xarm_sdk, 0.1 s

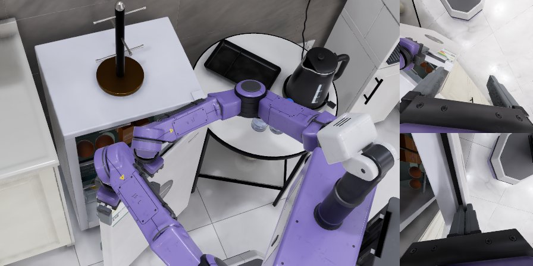R 531 -65 838, 1 0 -100, -95 31 0, 6. L 520 130 1054, 0 0 -100, 0 100 0, 94. Camera 265 594 2305, 10 -50 -86, -91 -39 12
right.set_servo_cartesian([531.2, -65.5, 837.8, -179.8, 0.4, -108.0])
right.set_gripper_position(53)
left.set_servo_cartesian([519.8, 130.2, 1054.0, -180.0, 0.0, 180.0])
left.set_gripper_position(850)

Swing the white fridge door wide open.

right.set_servo_cartesian([478.9, -55.0, 837.6, -180.2, 0.2, -98.5])
right.set_gripper_position(3)
left.set_servo_cartesian([519.5, 130.0, 1054.4, -180.0, 0.0, 180.0])
